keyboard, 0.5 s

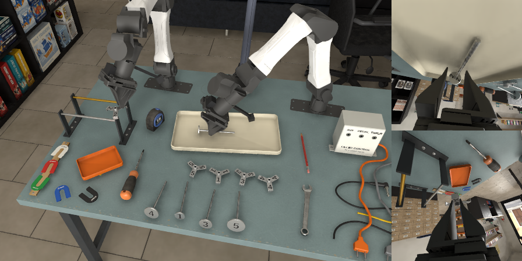R -253 676 797, -46 80 -39, 60 -5 -80, 14. L 29 833 833, -63 77 2, 0 3 -100, 38. Camera 855, -2 71 70, 100 3 0

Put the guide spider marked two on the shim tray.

R> x10 L> d31 r82 s1 j1 z14
